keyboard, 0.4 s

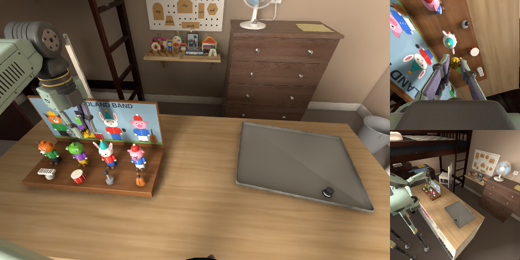R -329 367 412, 1 100 -1, -49 0 -87, 23. Base. Head 5 42. Camera 1351, 0 67 74, 100 0 0

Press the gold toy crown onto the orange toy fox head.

> a110 f24 w8 q2 x4
